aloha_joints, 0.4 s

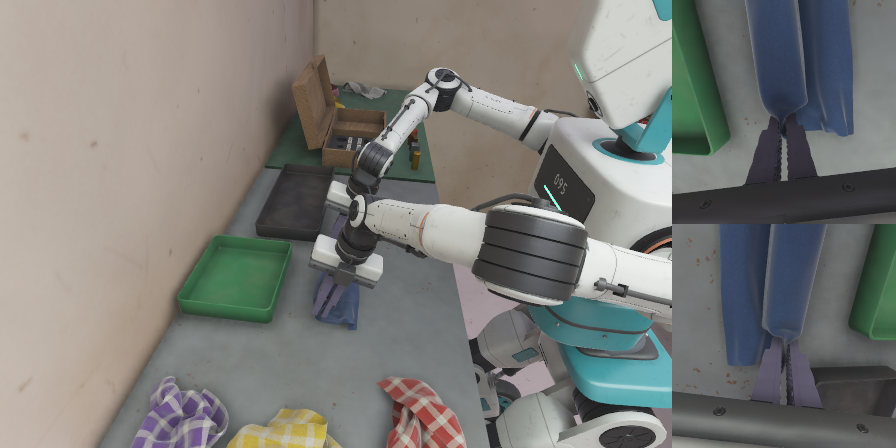R joints 104 25 -113 93 85 -66 -20, 555 -104 26, 31 0 -95, 95 1 31, 7. L joints 113 20 -125 93 -86 57 -18, 553 101 27, 31 0 -95, -95 -1 -31, 7. Torso joints 269. Base. Camera 484 626 624, 7 -81 -58, -99 -12 4
[1.975, 0.343, -2.187, 1.631, -1.510, 0.987, -0.319, 0.05, 1.817, 0.435, -1.967, 1.632, 1.478, -1.153, -0.351, 0.05, 0.269, 0.000, 0.000, 0.000]

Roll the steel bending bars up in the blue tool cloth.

[1.959, 0.401, -2.197, 1.940, -2.094, 1.029, 0.194, 0.04, 1.859, 0.481, -2.082, 1.944, 0.998, -1.103, 0.103, 0.04, 0.267, 0.000, 0.000, 0.000]
